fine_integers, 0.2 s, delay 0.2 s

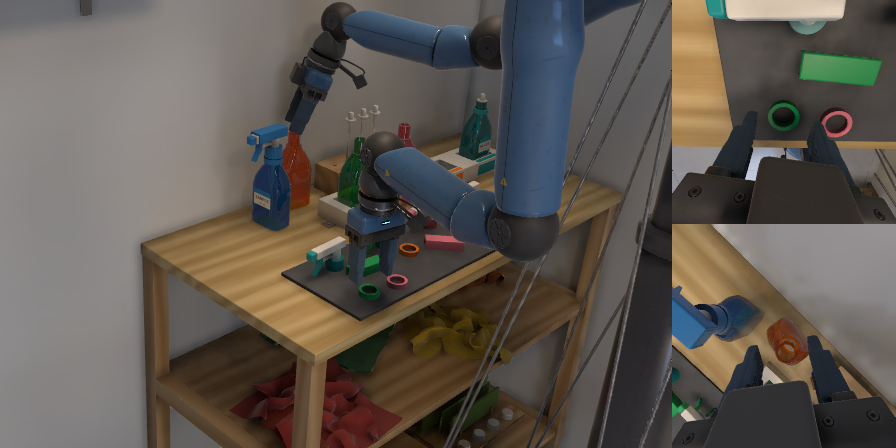R 703 6 189, 21 28 -94, 81 -59 0, 50. L 342 161 55, 0 0 -100, -19 -98 0, 56. Base. Camera -515 1230 828, 59 -67 -45, -72 -69 7
70330,642,18863,-26225,-13322,-4730,4964,34167,16114,5451,-31267,2965,-65,5566,0,0,0

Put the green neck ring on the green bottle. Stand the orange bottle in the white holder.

70372,545,15647,-26228,-13308,-4742,2065,34169,16123,2322,-31263,2962,-54,3266,3,15,-1
